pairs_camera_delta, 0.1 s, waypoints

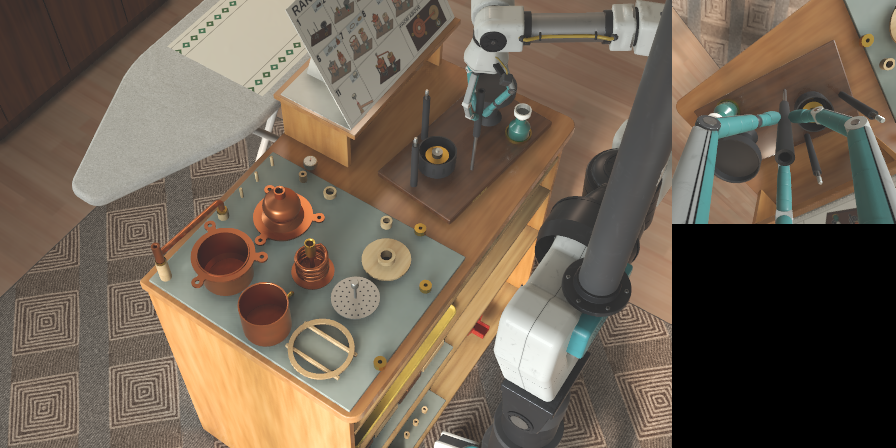R 298 -233 1878, 5 58 82, -99 -10 13, 11, tips 0 -11 199, 11 6 199, -11 6 199. Base. Camera 1615, -4 -58 -81

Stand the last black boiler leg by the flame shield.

position x=+2 y=+32 z=+45 rotation rx=+0.3 ry=-0.8 rz=+0.6 grip=-11 thumb thumb_x=+0 thumb_y=+6 thumb_z=-2 index index_x=-6 index_y=-4 index_z=-2 middle middle_x=+7 middle_y=-5 middle_z=-3 | base forward=+0 left=+0 turn_left=+0.0
